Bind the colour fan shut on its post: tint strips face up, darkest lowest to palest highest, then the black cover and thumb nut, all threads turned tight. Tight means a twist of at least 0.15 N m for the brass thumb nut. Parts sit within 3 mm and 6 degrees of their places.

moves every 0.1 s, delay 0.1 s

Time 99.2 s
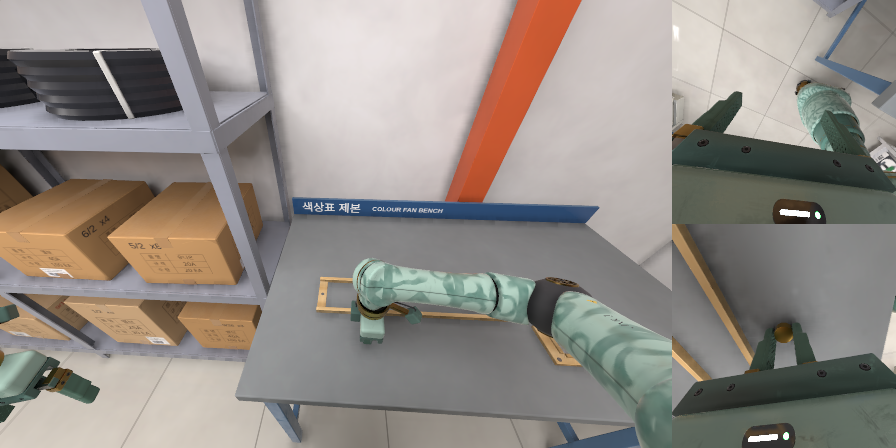C540 R518642315500600500489500401024e588583298 L382614275500600500598500519110e360542208 E489539

R510468499
R521461498500499500500
R537465497499495500500
R551474495499492500500
R559484495499489500500
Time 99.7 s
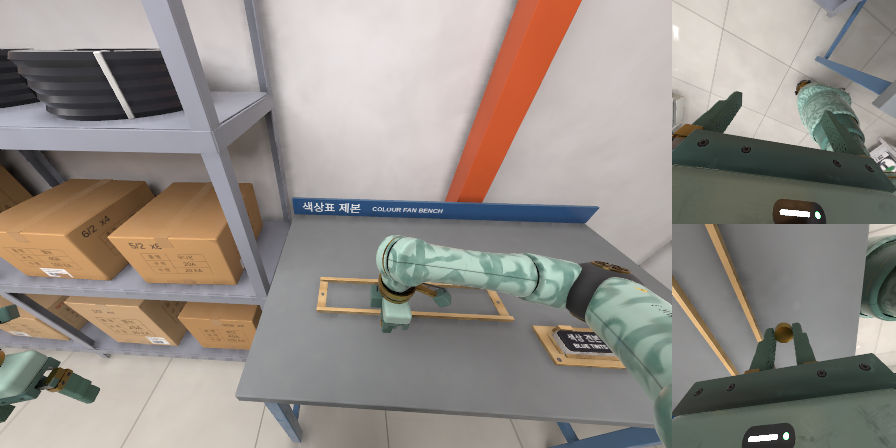C540 R530625314500600500494500400024e598573298 L382614275500600500598500519110e361542208 E489539

R561493495500487499500
R561498496500486499500
R561500496500486499500
R562500494500486500500
R562500493500486500500
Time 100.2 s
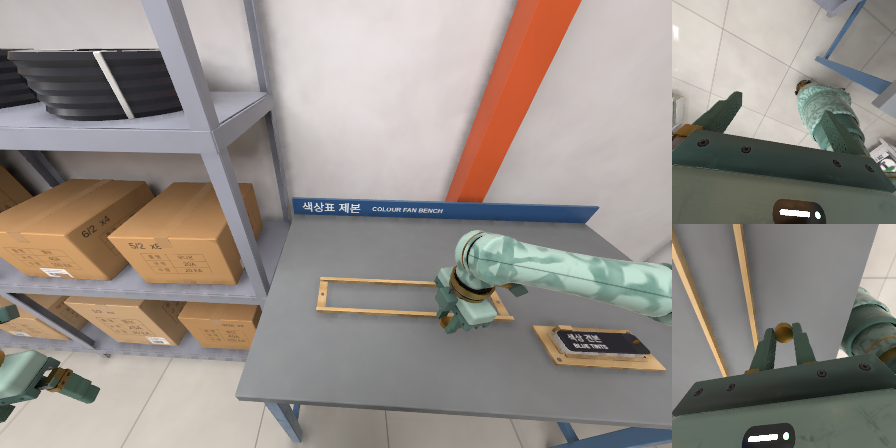C540 R563622311500600500519500402024e623560277 L382614275500600500598500519110e360542208 E489539

R561499493500485499500
R560499493500485499500
R561499493500486500500
R561500493500486500500
R561500494500485500500
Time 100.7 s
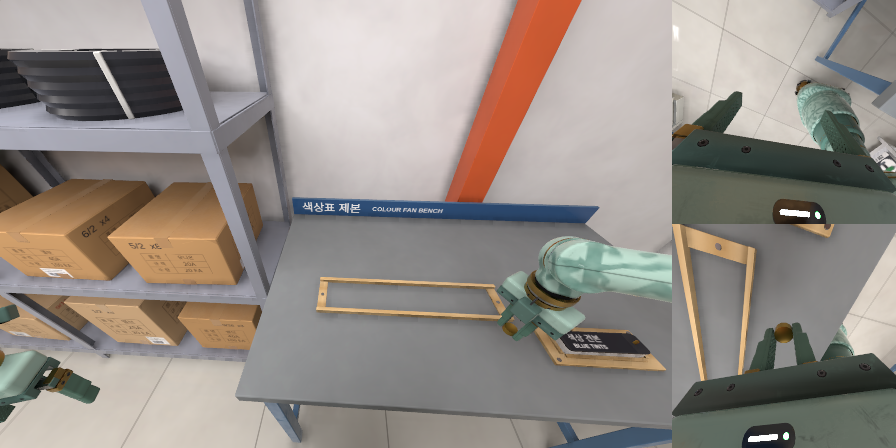C540 R597622307500600500544500410024e634537255 L382614276500600500598500519110e360542208 E489539

R560500494500485500500
R561500494500485499500e500487482
R561499494500485499500e500494485
R561499494500485500500
R560500494500486500500
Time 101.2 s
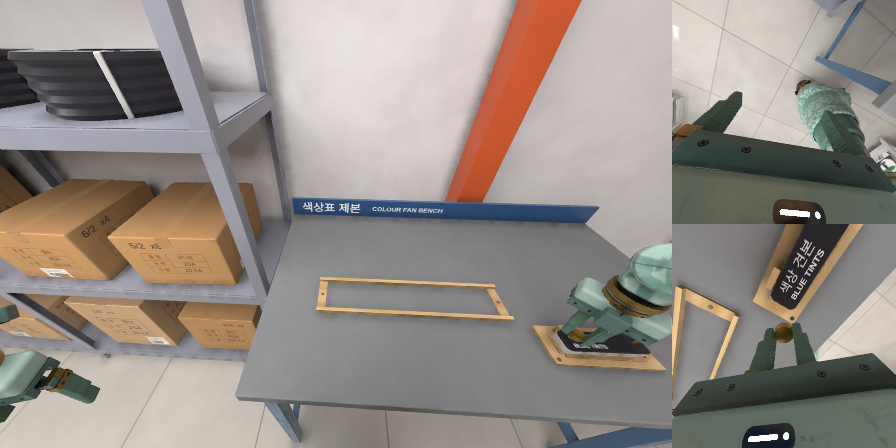C540 R630621304499600500567500425024e634527244 L382614275500600500598500519110e360542208 E489539

R560501495500487499500
R559503494500488499500
R554508495500491499500
R547512496500494499500
R530515497
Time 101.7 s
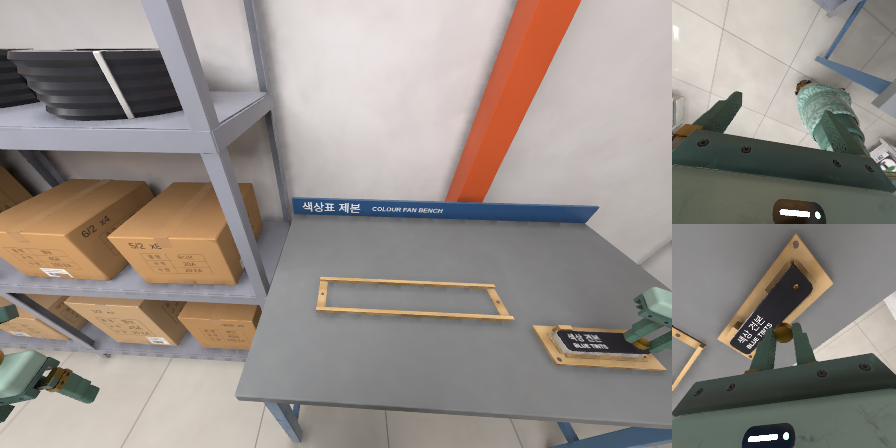C540 R662624300499600500580501440024e634530244 L382614275500600500598500519110e360542208 E489539

R513516499
R503510500
R500504500
hold
hold
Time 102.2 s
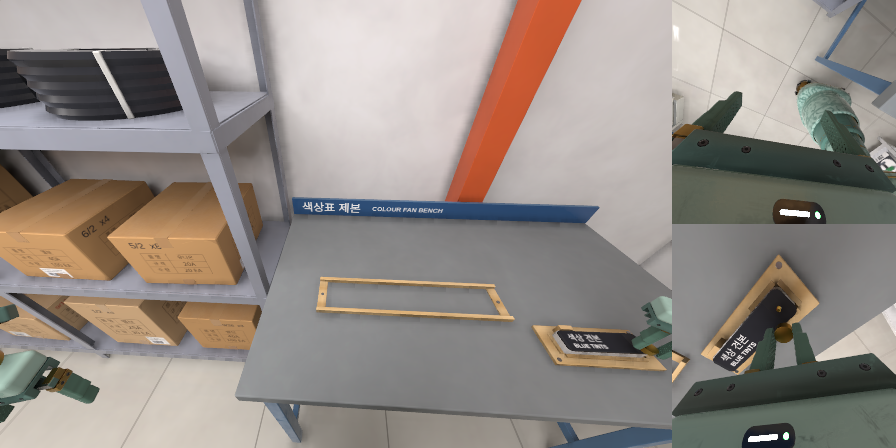C540 R668629300500600500581500441024e635535248 L382614275500600500598500519110e360542208 E489539

R503500506
R507500512
R508502513
R508503511
R504502506
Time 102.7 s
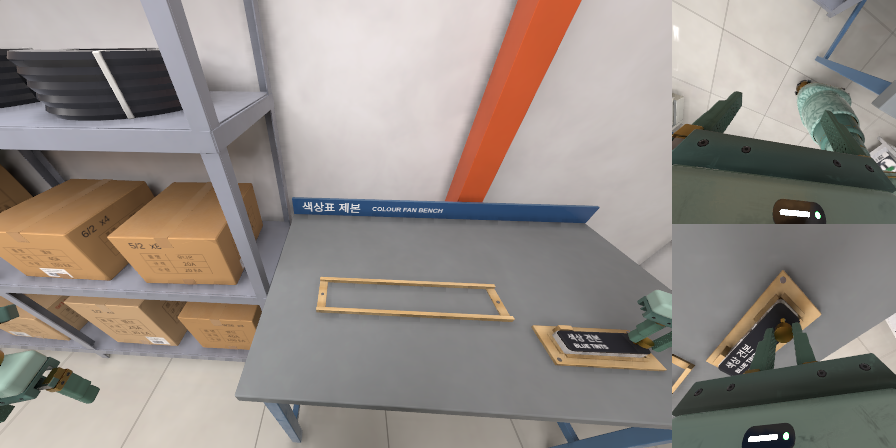C540 R671630304500600500581500441024e634539252 L382614275500600500598500519110e360542208 E489539

R501500502
hold
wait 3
R500501499
R500502499
R500503500
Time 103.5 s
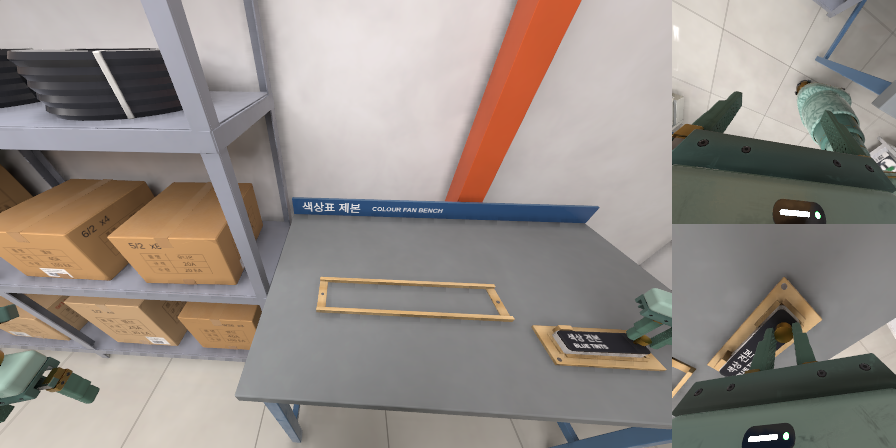C540 R671631305500600500581500441024e634541254 L382614275500600500598500519110e360542208 E489539

R500504500
R500505500
R500504500
R500503499
R500502499
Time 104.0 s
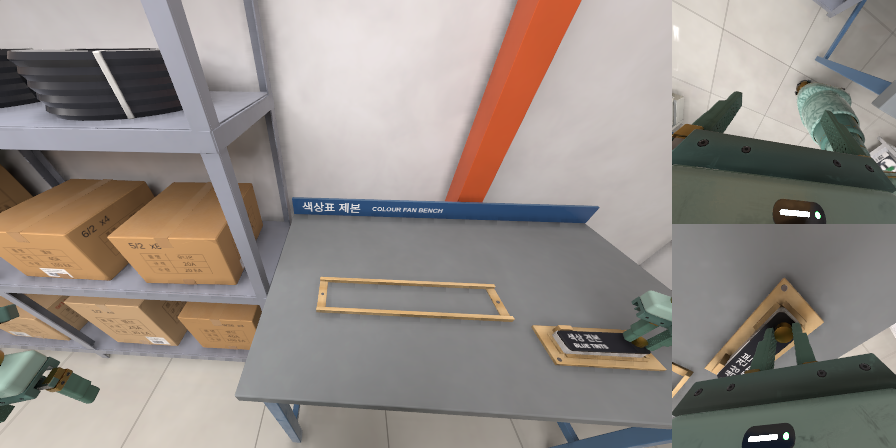C540 R672633305500600500581500441024e634542255 L382614275500600500598500519110e360542208 E489539

R500500500
hold
R500500500500500500490
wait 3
R500500500500501500500
R500500500500516500500
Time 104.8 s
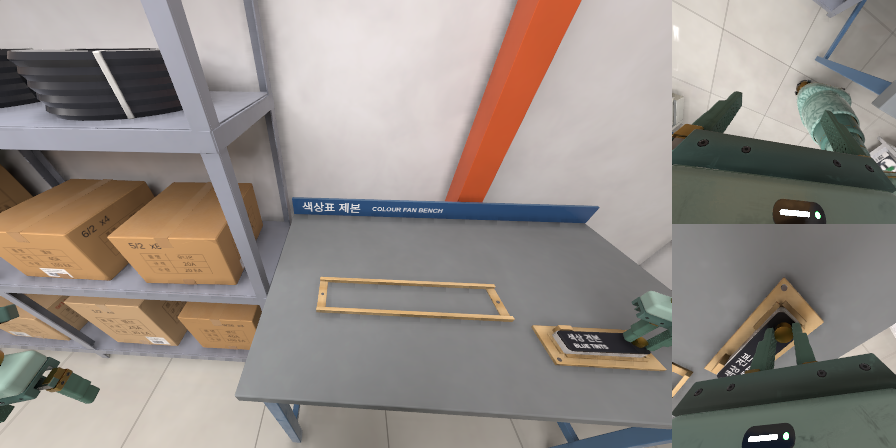C540 R672633305500600500581500441024e634542255 L382614275500600500598500519110e360542208 E489539

R500500500500538500500
R500500500500550500500
R500500500500552500500
R500500500500553500500
R500500499500554500500
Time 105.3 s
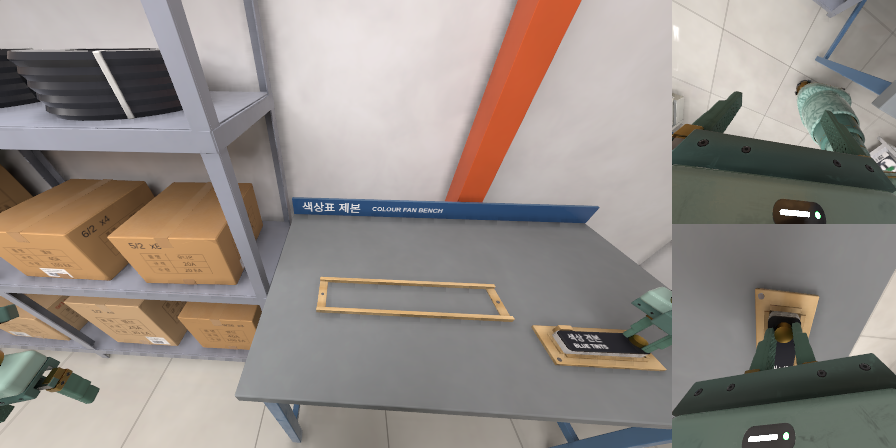C540 R672633305500600500517500401024e634542255 L382614275500600500598500519110e360542208 E489539

R500500499500553500500
R500500500499553500500
R500500500499554500500
R500501500500554500500
R500500499500553500500
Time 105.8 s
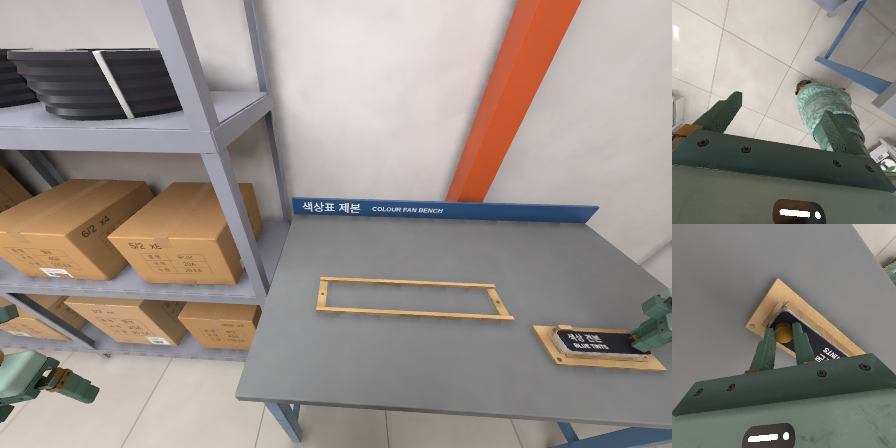C540 R672633305500600500425500434024e634542256 L382614275500600500598500519110e360542208 E489539

R500500499500553500500
R500500499500553500500
R500500499500554500500
R500500499500553500500
R499500499500553500500
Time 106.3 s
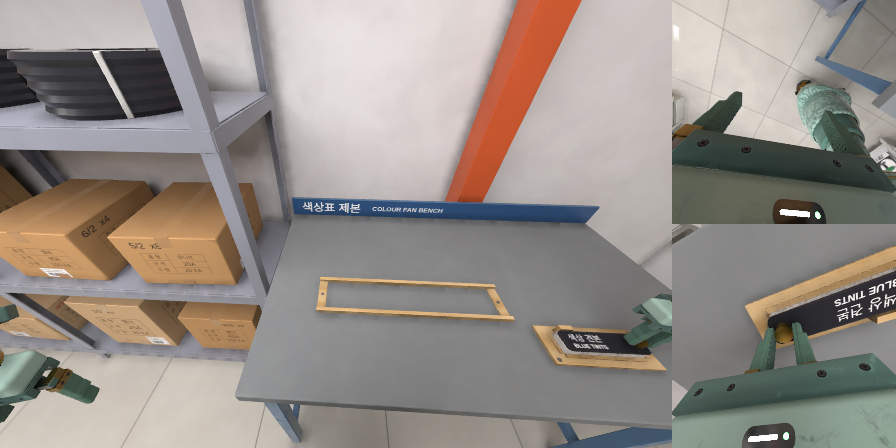C540 R672633305500600501404500529024e634541256 L382614275500600500598500519110e360542208 E489539

R500500500499554500500
R499500500499554500500
R499500499500553499500
R499500499500553500500
R500500500500553500500
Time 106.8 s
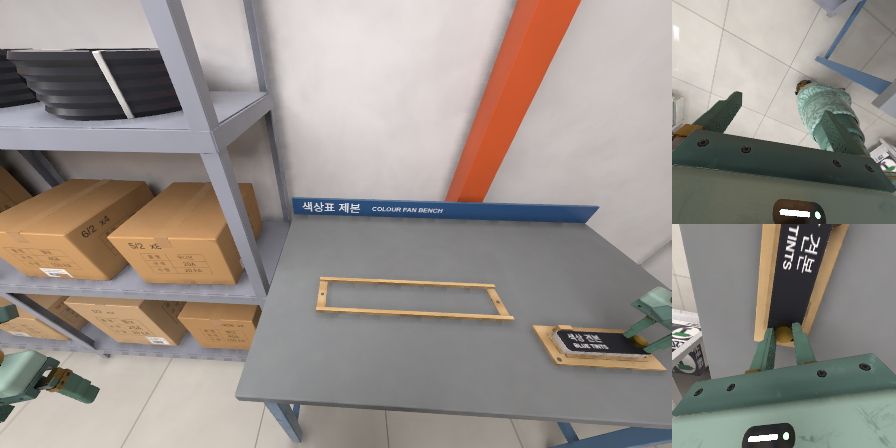C540 R672633305501600500474500596024e633541256 L382614275500600500598500519110e360542208 E489539

R500500500500554500500
R500500500500553500500
R500500500500553500500
R500500500500553500500
R500500500500553500500
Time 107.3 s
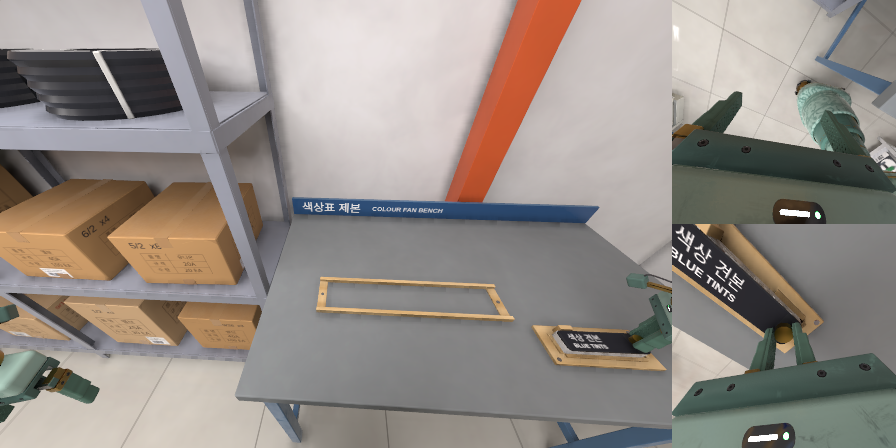C540 R672633305500600500568500574024e633541257 L382614275500600500598500519110e360542208 E489539

R500500500500554500500
R500500500500553500500
R500500500500538500500
R500500500500516500500
hold
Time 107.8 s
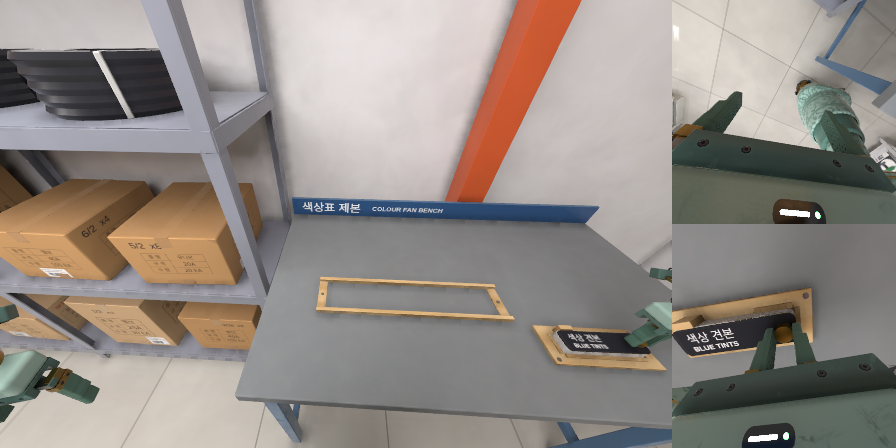C540 R672633305500600500600500499024e633541257 L382614275500600500598500519110e360542208 E489539

hold
R500501500500497500510
R500501500500492500500
R500500500500474500500
R500499500500456500500
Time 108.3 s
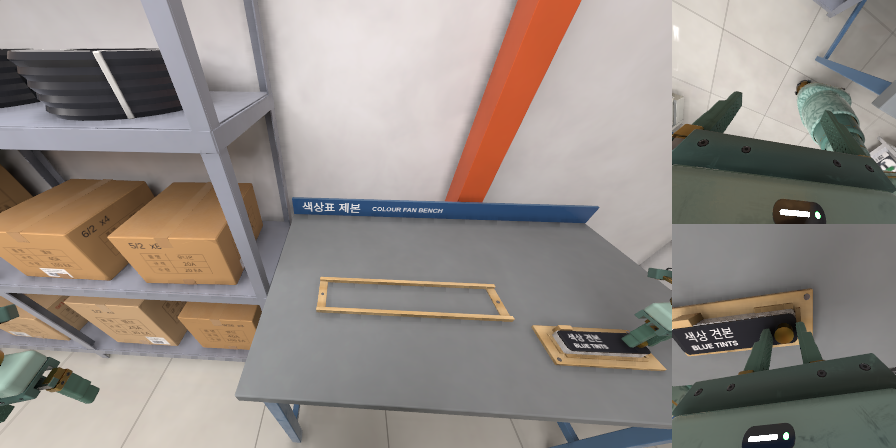C540 R672633305500600500600500508034e633541257 L382614275500600500598500519110e360542208 E489539

R500499499500448500500
R500500499500448500500
R500500500500447501500
R500500500500447501500
R500500500500447500500
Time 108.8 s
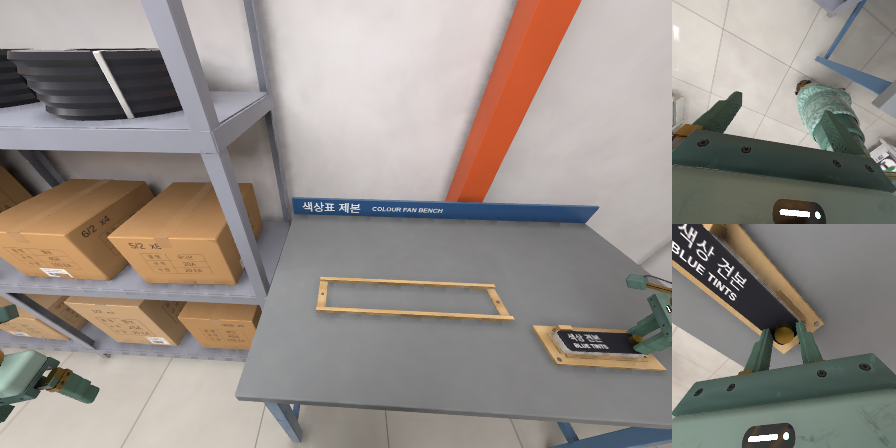C540 R672633305500600500549500587034e633541257 L382614275500600500598500519110e360542208 E489539

R500499499500447500500
R500499499500447500500
R500500500500447500500
R500500500500447501500
R500500500500447501500
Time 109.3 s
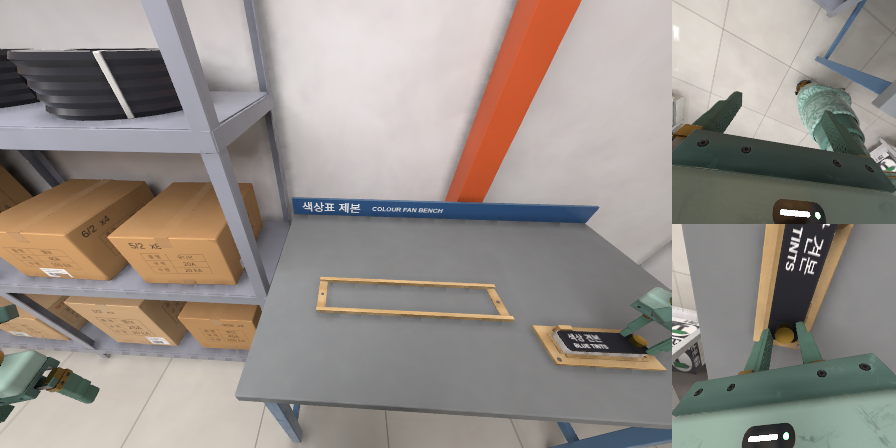C540 R672633305500600500452500588034e633541257 L382614275500600500598500519110e360542208 E489539

R500499500500447500500
R500499499500447500500
R500500499500447500500
R500500500500447500500
R500500500500447501500
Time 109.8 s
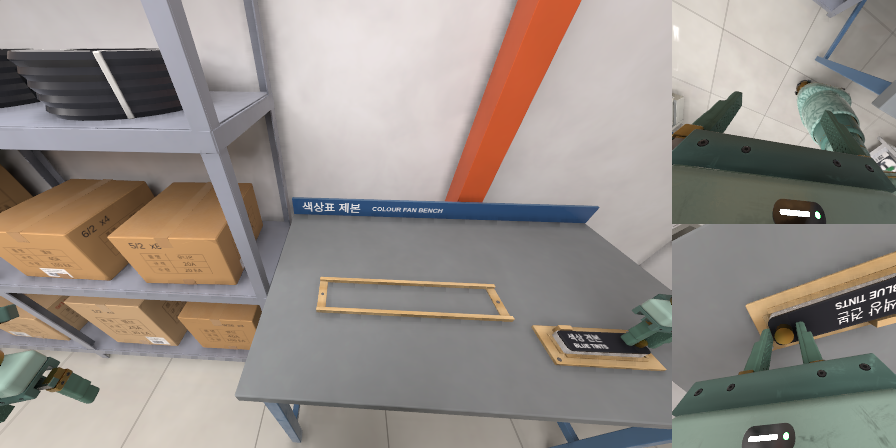C540 R672633305500600500400500506034e633541257 L382614275500600500598500519110e360542208 E489539

R500499500500447501500
R500499500501447500500
R500500500501447500500
R500500499500447500500
R500500500500447500500
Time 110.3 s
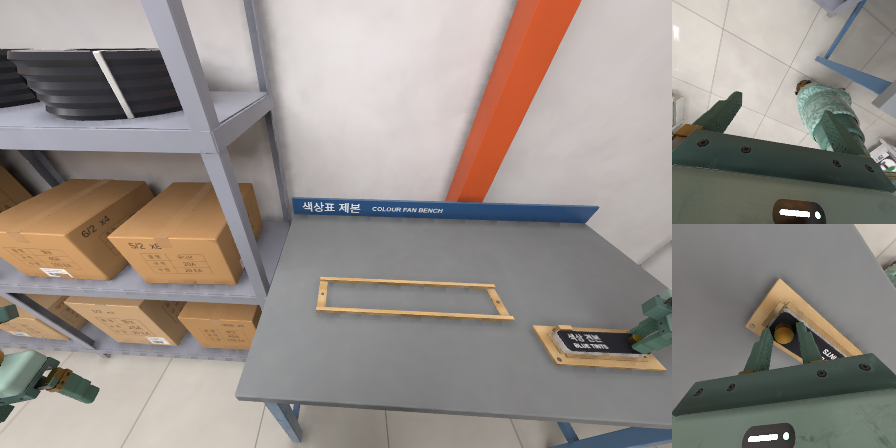C540 R672633305500600500442500418034e633541257 L382614275500600500598500519110e360542208 E489539

R500499500500447500500
R500499500500447500500
R500500500500447500500
R500500500500447501500
R500500499500447501500
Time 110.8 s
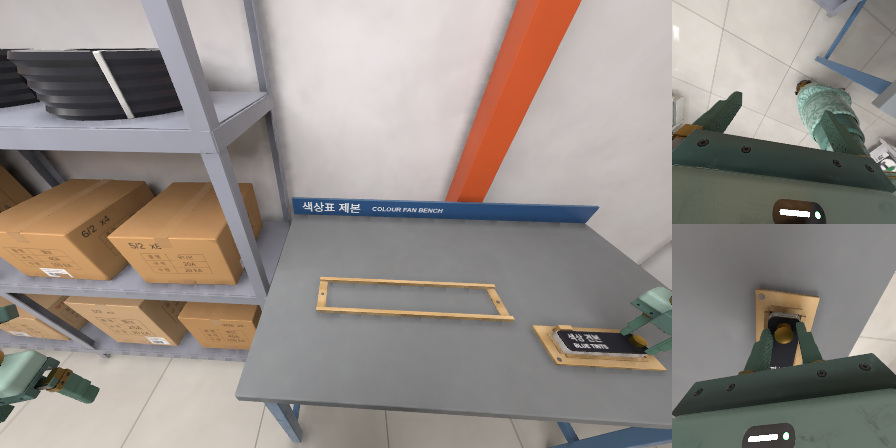C540 R672633306500600500538500408034e633541257 L382614275500600500598500519110e360542208 E489539

R500499500501450500500
R500498500501462500500
R499497500500477500500
R499498501500489500500
hold
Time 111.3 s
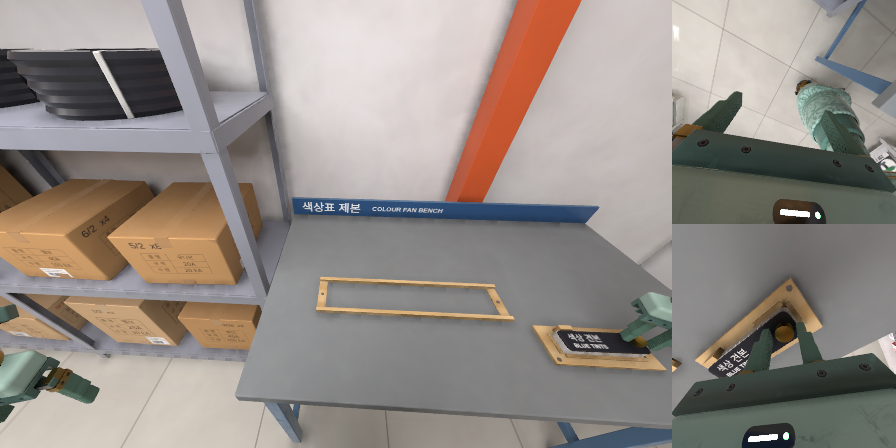C540 R671633306500600500589500454034e633541256 L382614275500600500598500519110e360542208 E489539

hold
hold
R500499499500500500497
hold
R500499499500500500497
hold
